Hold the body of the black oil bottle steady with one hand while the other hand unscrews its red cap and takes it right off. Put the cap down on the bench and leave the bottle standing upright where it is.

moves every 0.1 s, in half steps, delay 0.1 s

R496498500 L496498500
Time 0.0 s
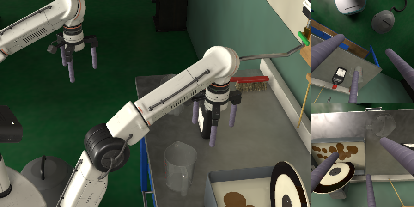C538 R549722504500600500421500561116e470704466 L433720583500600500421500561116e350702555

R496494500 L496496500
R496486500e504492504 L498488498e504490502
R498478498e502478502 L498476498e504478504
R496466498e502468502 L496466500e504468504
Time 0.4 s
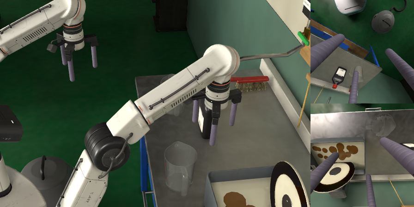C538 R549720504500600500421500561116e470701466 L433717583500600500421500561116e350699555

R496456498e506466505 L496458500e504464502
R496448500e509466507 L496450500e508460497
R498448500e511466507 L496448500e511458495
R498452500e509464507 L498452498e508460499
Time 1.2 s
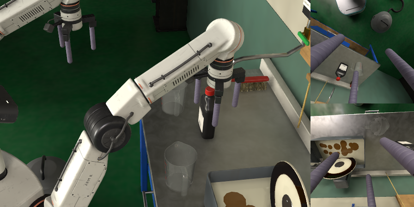C538 R549700504500600500421500561116e471684467 L433697583500600500421500561116e351681554

R496458498e502460502 L496460500e504460504
R496458500e504460502 L496460500e504460504
R496456500e504462504 L496456500e504460504
R496456500e504462504 L496456500e504460502
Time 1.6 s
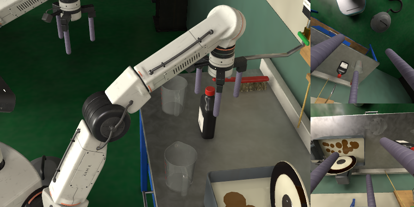C538 R549690504500600500421500561116e471674467 L433688583500600500421500561116e351671554

R496456500e506462505 L496456500e506460501
R496456498e506462505 L496456500e506460503
R496458498e504462504 L496458498e506462505
R496458500e504462504 L496460500e504462504
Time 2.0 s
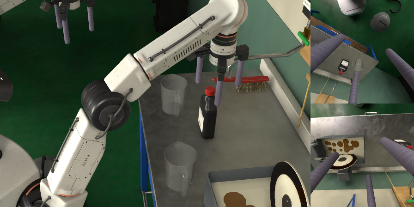C538 R549681504500600500421500561116e471665467 L433679583500600500421500561116e351662554

R496456500e506462505 L496458500e506460503
R496456500e506462505 L496456500e506460503
R496462500e502460502 L496462498e501462506
R496472500e496456498 L496472498e495464512
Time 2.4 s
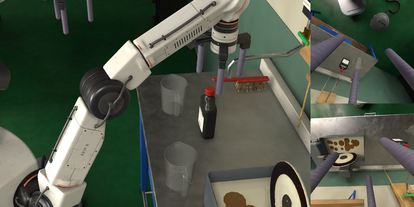C538 R549672504500600500421500561116e471656466 L433670583500600500421500561116e351653554

R496482500e498472500 L496482500e499476510
hold
R496496500
L498498500
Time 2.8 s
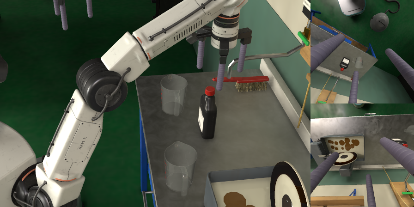C538 R549670504500600500421500561116e470652466 L433668583500600500421500561116e350650555

hold
hold
R494496497 L508510497504504498500
R492496497 L523528496508506497500
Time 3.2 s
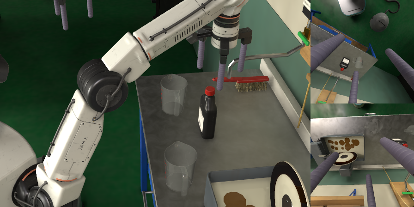C538 R549670504500600500421500561116e470652466 L434669583500600501421499562116e350650556

R494498497500500498500 L541548496513510495500
R496498500 L553562497517512494500
L561572496519514494500e515520534
R498500502 L565576495521516494500e523522533
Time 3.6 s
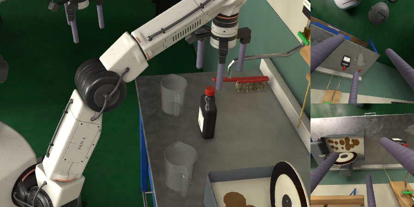C538 R548670504501600500421500561116e469651466 L445682582504599513427494568116e351653561

R499510514502498500500 L569578495523516494500e529520527
R499524530502496498493 L569576493523516496500e536518522
R500540554504492496500 L567578493523516496500e543520516
R502552575505488494487 L567578495523516496500e545520513
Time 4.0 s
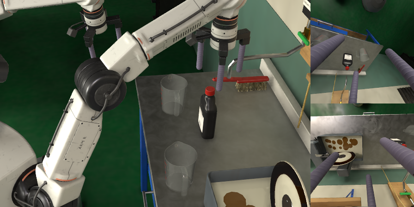C538 R549675511501600502419500558109e468651467 L461700581509595529435484575116e358657566

R505562587507486495500 L567578497523514496500e549522509
R505564591507488493495 L567578497523514496500e556522504
R505566591507488493500 L567578495522514498500e560524500
R505564589507486493494e517518528 L567576493522514498500e565526495
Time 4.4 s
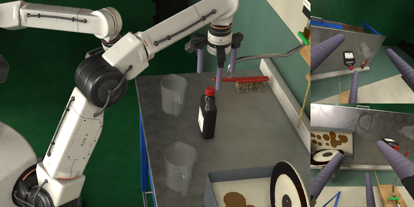C538 R551690531505600506413502550098e469653473 L477718580514589543444471577116e370661566

R505566589507486493500e533522515 L567576493524514499500e567530491
R507566589509486493495e543526511 L567576495524514500500e570534487
R507564591509486493500e540530522 L567576495524514500500e574536484
R507566591507486493494e541536528 L567576495524512500500e575540478
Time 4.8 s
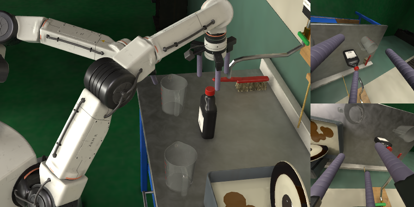C538 R553706551509599511409504540087e476658477 L493735579518581556452457577116e385668562

R504564593507486491500e538540536 L565576495524512500500e577546474
R507564591507488491495 L567576495524512502500e578552470
R505564591507488491500 L565574495526512503500e578558464
R505562587507488493500e533556548 L563570494524510502500e573570473
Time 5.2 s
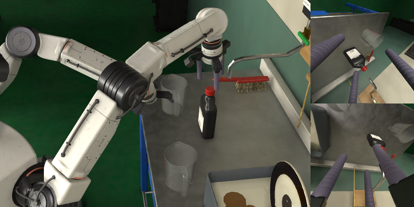C538 R555721571513598516405508532077e482667486 L508752577522570568461443572116e402678555

R502540555505490494500e529544529 L539544496516506500500e548564503
R502512516e515520512 L512514499e519546528
L494496501502500498500e504536537
Le504538537
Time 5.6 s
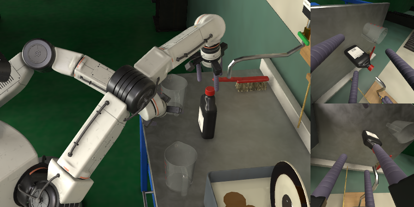C538 R556726578515597519404509528077e485671489 L514758577524565572463437569116e407688559

L496498500e507542533
Le507544531
Le505544529
Le505544527
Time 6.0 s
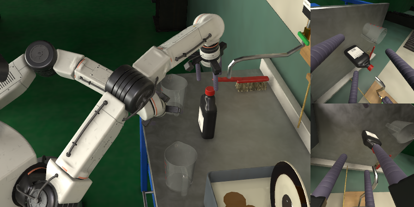C538 R556726578515597519404509528077e485671489 L514758577524565572463438569116e408696565

Le503544524
Le506548523
R496500504500500498495 L498500500e506548519
R500524534500496496500 L522526500510504501500e525552493
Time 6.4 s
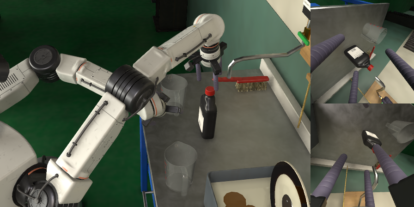C538 R556726579515597519404510528077e485671489 L514758577524565572463438569116e409705570

R503552571503490494489 L547552497518508504500e544558464
R507568587505488492500 L549554495518508504500e545550456
R507564583505488492500 L537538496514506501500e532538465
R501546566505490492500 L517518496508504499500
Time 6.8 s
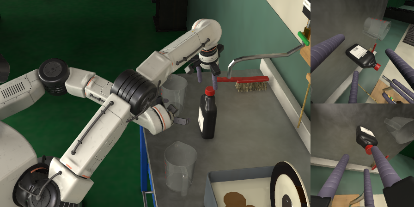C538 R559739596518596522403513520066e487685502 L523769576526557578468429563116e417715563

R495528546505494494500
R496510522502496496500
R495502506 L496496498500500500500
hold
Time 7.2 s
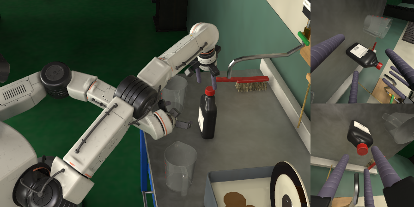C538 R558744602519595524403516517066e488692507 L524769576527556579468428562116e417716562

hold
hold
R494498497
L494496499
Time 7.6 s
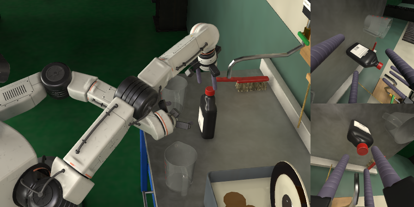C538 R559744602519595524403515517066e488692507 L524770576526556579468428562116e417716562

L492494499
hold
hold
hold
R498510500500500500497
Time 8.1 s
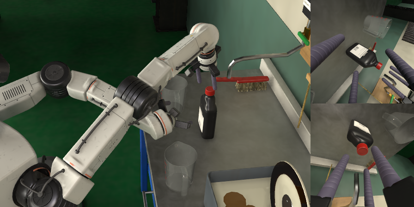C538 R559744602519595524403515517066e488692507 L523769576526556579468428562116e417715563

R500526504
R501544506500500498495
R501552508500500498495
R499546506
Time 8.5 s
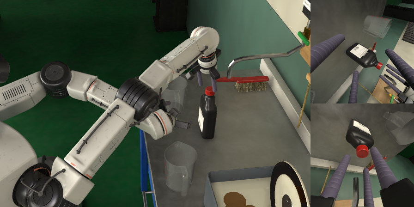C538 R560751604520595524403516517057e489696508 L523769576526556579468428562116e417715563

R500532504
R498514500
hold
hold
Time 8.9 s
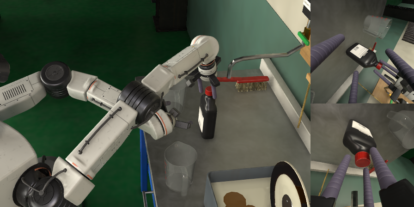C538 R561757605520595524403516517058e490698509 L523769576526556579468428562116e417715563

R494498497500500500474
hold
hold
hold
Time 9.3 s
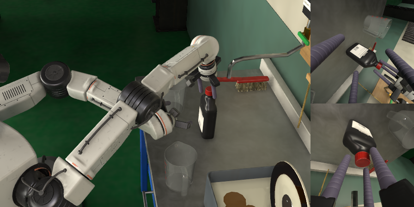C538 R561757605520595524403516517052e490698509 L523769576526556579468428562116e417715563

hold
hold
R496496496
R494490495
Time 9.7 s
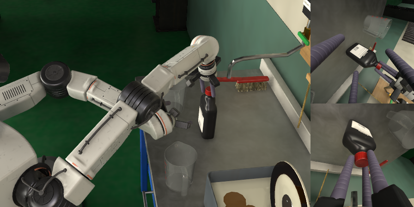C538 R561757605519595524403516517039e490698509 L523769576526556579468428562116e417715563

R492482495500502500490
R485472492500506500500
R473468489500510498500
R455472483500518498500
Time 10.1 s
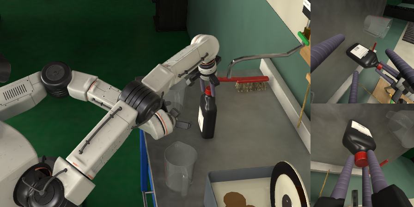C538 R559755605520595523403515520039e488694508 L524769576526556579468428562116e417715563

R444478478500524500500 L494496499
R434484475500528500500
R428490472500532500500e451442491
R428496472500532500500e448452497
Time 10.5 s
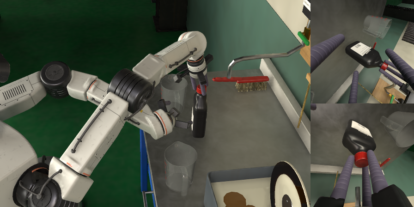C538 R547753600525595519409516538039e479678503 L523769576526556579468428562116e417715563

R436498475500530500500e454468501
R452504481500522500500
R471510489500512500500
R487512493
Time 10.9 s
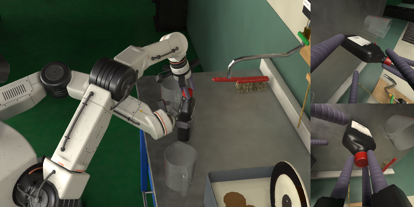C538 R536754596528595515418516555039e471671502 L523769576526556579468428562116e417715563

R494508497
R496502500500500500500
hold
hold
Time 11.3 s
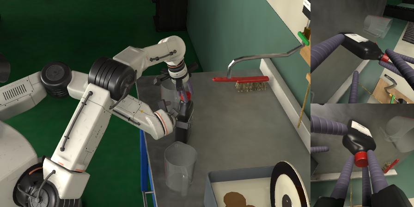C538 R535757596528595514419515556039e471672502 L524769576526556579468428562116e417715563

hold
hold
hold
hold
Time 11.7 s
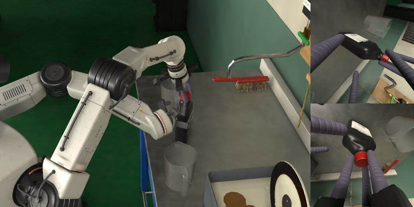C538 R535757596528595514419515556039e471672502 L524769576526556579468428562116e417715563

R492492497
hold
hold
R494492497
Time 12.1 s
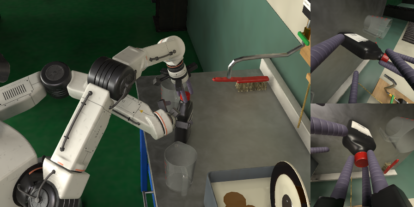C538 R535757596528595514419515556039e471672502 L524769576526556579468428562116e417715563

hold
R496496498500500500521
L497504508
R494496497 L502512522
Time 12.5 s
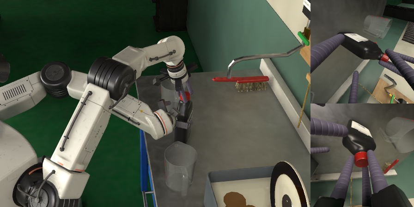C538 R535757596528595514419515556044e471671502 L524769576526556579468428562116e417716563

R492496497 L508524539
R492490499 L513536550e501538508
R492482497 L513540554e503544508
R490478495500502502500 L513538552
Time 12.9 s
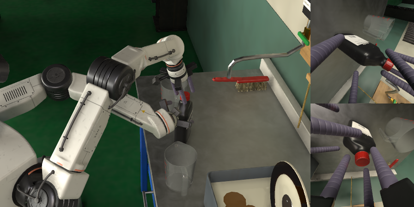C538 R534756595528595514419515556060e470670501 L526776585526556579468428562116e417722564

R492480495497504508500 L511532545
R494484497495508514500 L508528537
R498492500492510519500 L507520529500502500500
R498494500492510521500 L504512523500502500471
